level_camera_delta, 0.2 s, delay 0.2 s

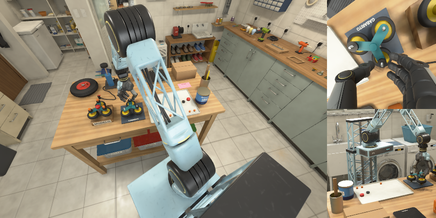R -272 705 717, 0 100 0, -96 0 28, 36, tips 0 -31 176, 30 28 178, 0 28 178, -30 28 178. Camera 1711, 0 76 65, 100 0 0

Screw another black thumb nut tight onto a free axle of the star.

R499506503482421499501t500500500i500500500m500500500r500500500
